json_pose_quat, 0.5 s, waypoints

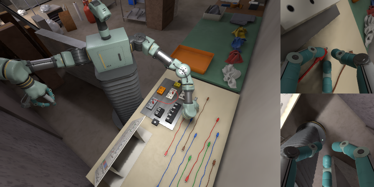R 365 -372 428, 0 0 -100, -65 -76 0, 23, tips 0 -20 147, 17 9 146, -17 9 146. L 415 541 23, -53 62 -58, -37 44 82, 19, tips 0 17 147, 17 -5 146, -15 -9 147. Base. Camera 857 47 947, -59 8 -80, 27 96 -10
{"right": {"position": [0.365, -0.372, 0.428], "rotation": [0.002, -0.939, 0.344, 0.002], "gripper": 0.023, "thumb": [0.000, -0.020, 0.147], "index": [0.017, 0.009, 0.146], "middle": [-0.017, 0.009, 0.146]}, "left": {"position": [0.415, 0.541, 0.023], "rotation": [0.160, 0.304, -0.834, -0.432], "gripper": 0.019, "thumb": [0.000, 0.017, 0.147], "index": [0.017, -0.005, 0.146], "middle": [-0.015, -0.009, 0.147]}, "base": [0.000, 0.000, 0.000]}

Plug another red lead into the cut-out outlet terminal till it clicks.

{"right": {"position": [0.364, -0.372, 0.428], "index": [0.017, 0.010, 0.147], "middle": [-0.017, 0.010, 0.147]}, "left": {"position": [0.417, 0.543, 0.014], "rotation": [0.159, 0.303, -0.834, -0.432], "gripper": 0.021, "index": [0.014, -0.014, 0.148]}}
